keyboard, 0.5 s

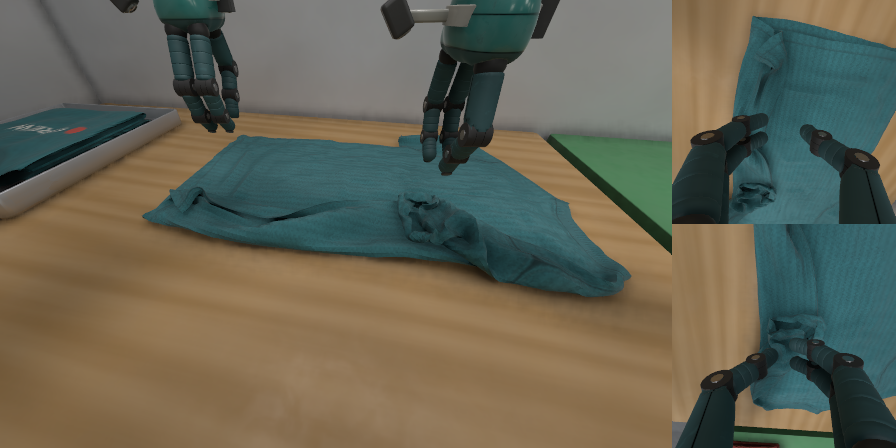R 121 119 248, 1 100 0, 3 0 100, 12, tips 0 -15 145, 12 14 146, -12 14 146. L -150 104 340, 1 100 0, 1 0 100, 34, tips 0 26 145, 12 -25 147, -12 -25 146. Base. Head 0 42. Camera 249, 0 67 74, 100 0 0

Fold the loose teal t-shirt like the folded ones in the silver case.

L> x1 B 5 15 1.5
